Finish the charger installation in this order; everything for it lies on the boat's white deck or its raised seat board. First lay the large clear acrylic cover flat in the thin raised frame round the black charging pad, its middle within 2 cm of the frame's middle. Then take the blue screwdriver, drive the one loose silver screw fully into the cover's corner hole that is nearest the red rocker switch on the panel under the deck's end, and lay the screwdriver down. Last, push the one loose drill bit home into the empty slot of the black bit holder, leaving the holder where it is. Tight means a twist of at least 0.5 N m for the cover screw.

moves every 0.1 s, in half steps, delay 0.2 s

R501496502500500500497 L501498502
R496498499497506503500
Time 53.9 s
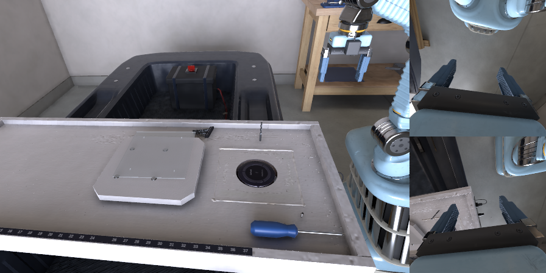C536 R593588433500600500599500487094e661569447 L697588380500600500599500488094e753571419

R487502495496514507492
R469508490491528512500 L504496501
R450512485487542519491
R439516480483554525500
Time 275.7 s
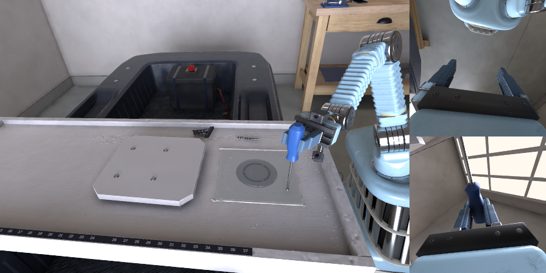C536 R539589362424481438563501423029e632575456 L698588380500600500599500488094e753571419

R496510507500546498500
R496508507500546498500
R498508508500548498500
R498508508500548498500
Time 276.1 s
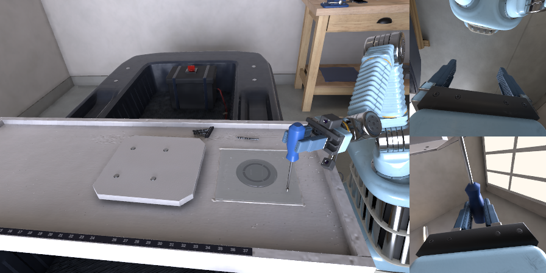C536 R539589363409481462538500408029e631575449 L698588380500600500599500488094e753571419

R500508508500546498500
R500508508500546500500
R500506508500548500500
R500506508500548498500
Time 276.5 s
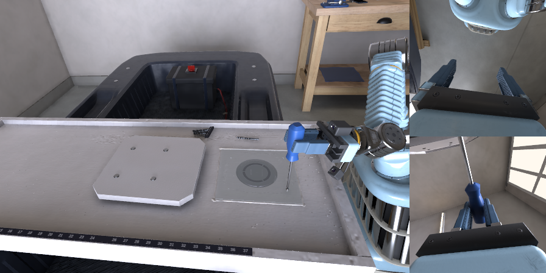C536 R538589364402482491509501400029e628577437 L698588380500600500599500488094e753571419

R502506507500548498500
R504506507500546500500
R504506507500546500500
R504506507500546500500
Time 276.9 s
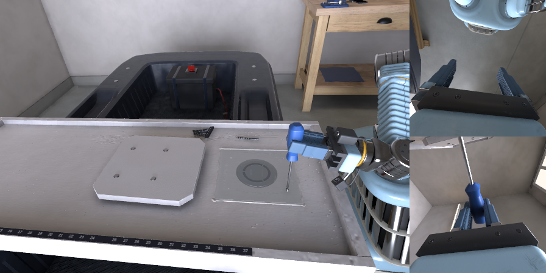C536 R538589365404482521479501402029e626581422 L698588380500600500599500488094e753571419

R504506507500542500500
R505506505500536500500
R505506505500526500500
hold
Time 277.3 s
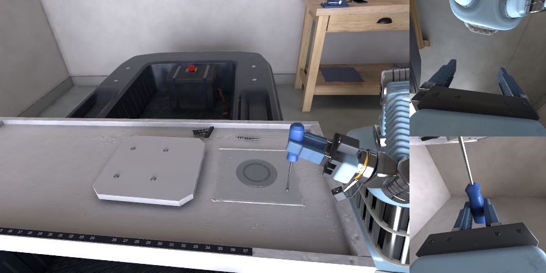C536 R539590366413481546453501412029e624589408 L698588380500600500599500488094e753571419

R501506502499508498500
hold
hold
R503504503500494500500
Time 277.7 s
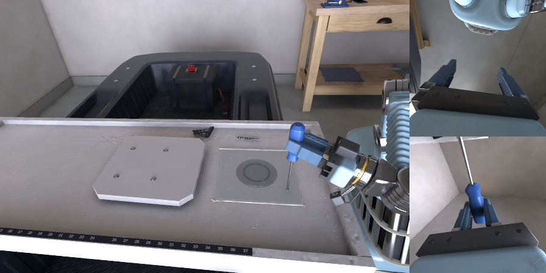C536 R539590366417481553446501416029e624591405 L698588380500600500599500488094e753571419

R502502500500484500500
R500502500498474500500
R500500500499466498500
R500500500500460498500
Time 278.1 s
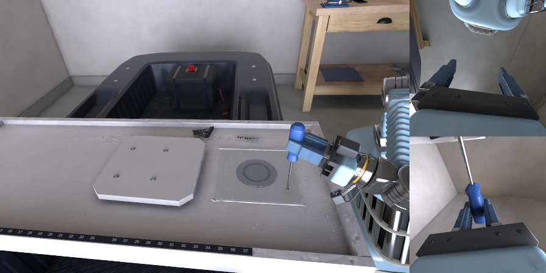C536 R539589366413481546453500412029e625587411 L698588380500600500599500488094e753571419

R500500498500458498500
R500500498500458498500
R500500498500458498500
R502500499500458498500
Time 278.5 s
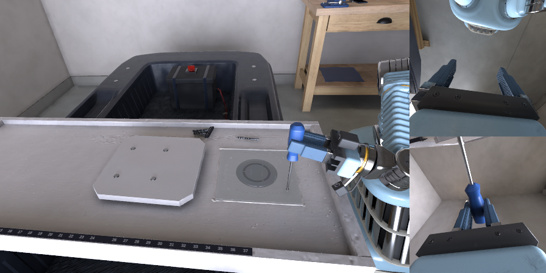C536 R539590365404481520479500402029e626580426 L698588380500600500599500488094e753571419

R503500497500458500500
R503500497502456500500
R503500497502456499500
R502500499502456499500
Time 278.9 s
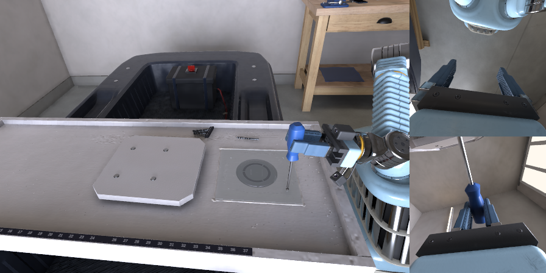C536 R539590364402480492508499400029e629576440 L698588380500600500599500488094e753571419

R503500497502456499500
R503500497502456499500
R502500499502456499500
R504500499502462499500
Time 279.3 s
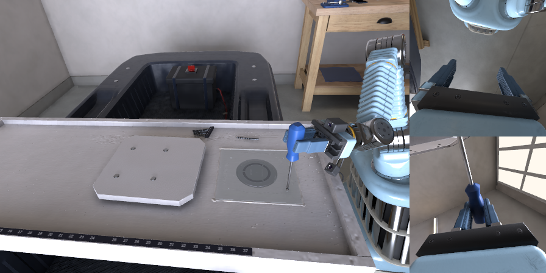C536 R539590363409481463538500407029e631575451 L698588380500600500599500488094e753571419

R504500499500470498500
R504500501502482500500
R502500500
hold
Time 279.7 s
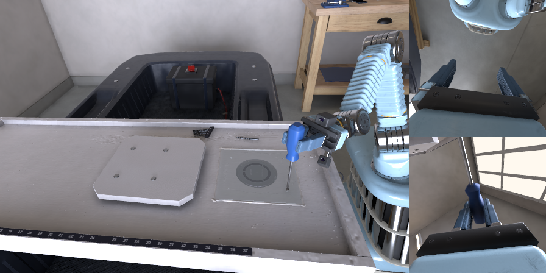C536 R539590362420481443558499419029e632575456 L698588380500600500599500488094e753571419

hold
hold
R500500506499502498500
R499498510496504499500
R499496512494506499500
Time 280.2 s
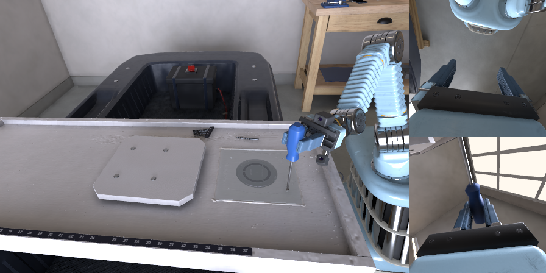C536 R539590362421481442559500419028e632575456 L698588380500600500599500488094e753571419

R498496516492508498500
R499496518490510498500
R499496520490510498500
R499498518490510498500
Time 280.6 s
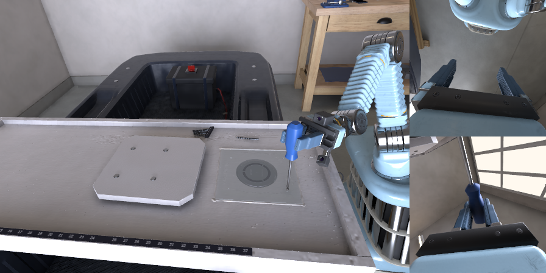C536 R538590365418479447555494417028e632575456 L698588380500600500599500488094e753571419

R501498519490510498500
R501498519490512499500
R501500519492512498500
R502500517492508498500
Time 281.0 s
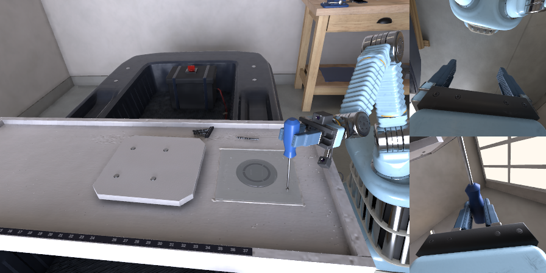C536 R538590368414476455549486414028e632575455 L698588380500600500599500488094e753571419

R501498513494506499500
R502498509498504500500
hold
hold
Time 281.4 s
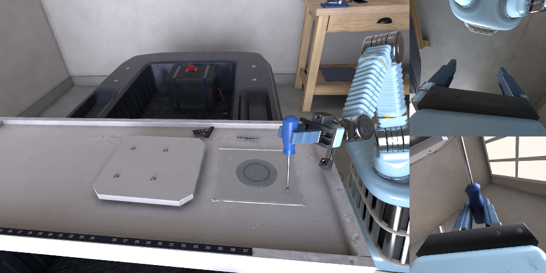C536 R538590371411474461544480412028e632575455 L698588380500600500599500488094e753571419

hold
R501498502502500500510
hold
R502496500
hold
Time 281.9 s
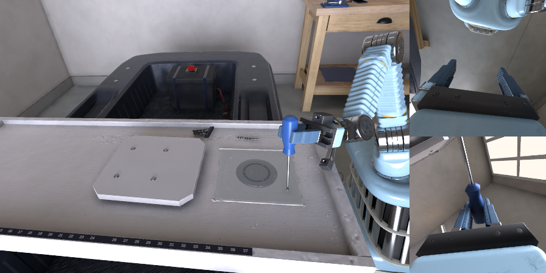C536 R538590371411474462544480412038e632575455 L698588380500600500599500488094e753571419

hold
hold
hold
R503496503500500500496
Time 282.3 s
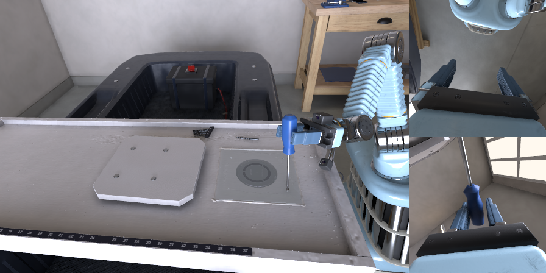C536 R538590371411474461544481412039e632575455 L698588380500600500599500488094e753571419

hold
R502496500
hold
hold
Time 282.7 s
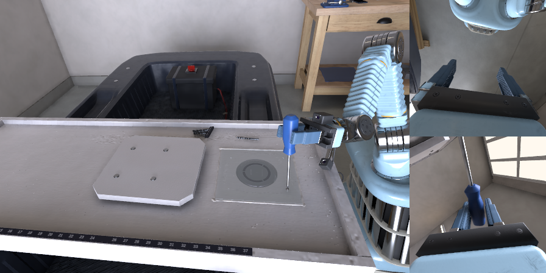C536 R538590371411475461544481412035e632575455 L698588380500600500599500488094e753571419

R501492502
R501488502
R501482504
R499478504
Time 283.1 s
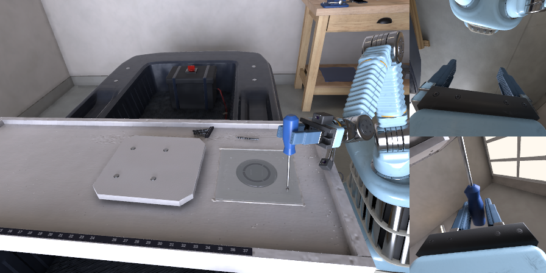C536 R538590371411475461544481412035e632575455 L698588380500600500599500488094e753571419

R499474504
R499474504
R501480504
hold
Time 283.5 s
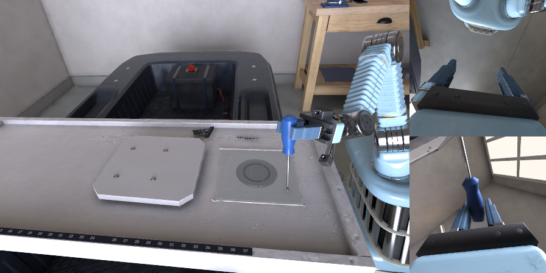C536 R537586371411474461544481412035e633575456 L698588380500600500599500488094e753571419

R501494502
hold
hold
R501496502500500500466
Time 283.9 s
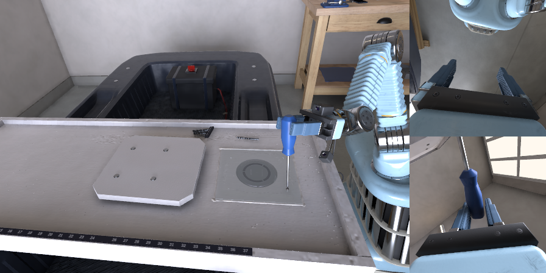C536 R537585371411475461544481412035e633575457 L698588380500600500599500488094e753571419

hold
hold
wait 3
R504496499501496502500
R505496495505492503500
